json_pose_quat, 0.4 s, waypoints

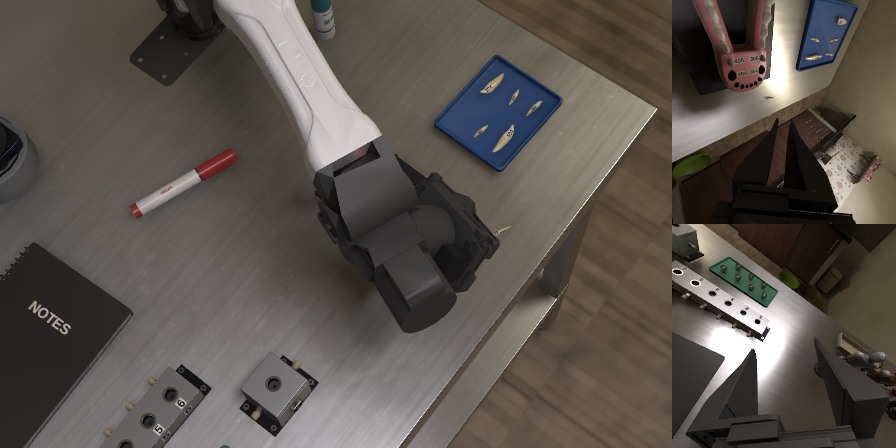R 275 -311 130, 86 8 -51, 41 -70 58, 75. L 491 250 88, 33 61 -72, 9 74 67, 15. Camera 749 -150 1166, -30 26 -92, 78 62 -8
{"right": {"position": [0.275, -0.311, 0.130], "rotation": [0.156, 0.793, 0.352, 0.472], "gripper": 0.075}, "left": {"position": [0.491, 0.250, 0.088], "rotation": [0.139, 0.099, 0.923, 0.346], "gripper": 0.015}}

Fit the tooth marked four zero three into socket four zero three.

{"left": {"position": [0.501, 0.257, 0.079], "rotation": [0.217, -0.132, 0.915, 0.312]}}
